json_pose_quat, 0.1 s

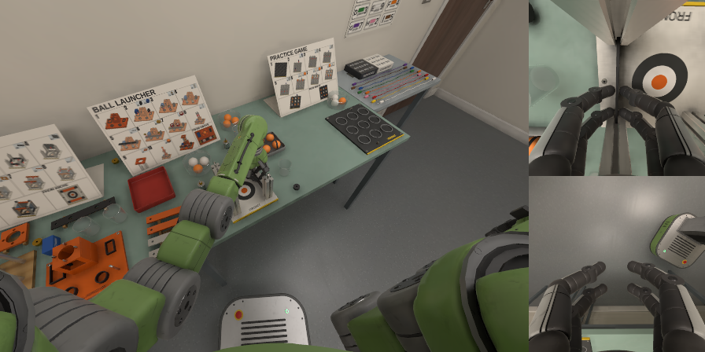R 228 -614 190, 0 0 -100, -47 88 0, 29, tips 19 -23 146, 18 23 147, -18 23 147, -18 -23 147. L 601 -3 44, 0 -1 -100, -44 90 -1, 6, tips 18 11 147, 18 -10 147, -18 -11 147, -18 11 147. Base. Camera 106 -7 728, 58 -4 -81, -6 -100 0
{"right": {"position": [0.228, -0.614, 0.190], "rotation": [0.000, 0.242, -0.970, -0.001], "gripper": 0.029, "thumb": [0.019, -0.023, 0.146], "index": [0.018, 0.023, 0.147], "middle": [-0.018, 0.023, 0.147], "ring": [-0.018, -0.023, 0.147]}, "left": {"position": [0.601, -0.003, 0.044], "rotation": [0.000, 0.228, -0.974, 0.004], "gripper": 0.006, "thumb": [0.018, 0.011, 0.147], "index": [0.018, -0.010, 0.147], "middle": [-0.018, -0.011, 0.147], "ring": [-0.018, 0.011, 0.147]}, "base": [0.000, 0.000, 0.000]}

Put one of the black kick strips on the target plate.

{"right": {"gripper": 0.030, "thumb": [0.018, -0.023, 0.147], "middle": [-0.018, 0.023, 0.146]}, "left": {"position": [0.601, -0.004, 0.072], "rotation": [0.004, 0.227, -0.974, 0.001], "gripper": 0.017, "thumb": [0.018, 0.016, 0.147], "index": [0.018, -0.016, 0.147], "middle": [-0.018, -0.017, 0.147], "ring": [-0.018, 0.017, 0.147]}}
